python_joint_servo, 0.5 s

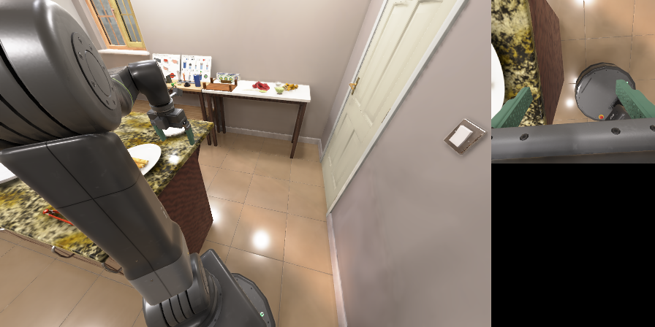R joints 18 15 81 -4 79 38, 452 -211 297, 6 -9 -99, -82 -57 0, 110. Torso joints 435. Base. Head -42 42. Camera -108 -56 643, 55 -50 -67, -67 -74 0
arm.servo_j([0.315, 0.268, 1.411, -0.067, 1.374, 0.655])
arm.gripper.move(0.110)
torso.move(0.435)
base.move(0.000, 0.000, 0.000)
head.move(-0.731, 0.733)

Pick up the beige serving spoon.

arm.servo_j([0.315, 0.269, 1.410, -0.066, 1.374, 0.655])
base.move(0.076, -0.106, 0.000)
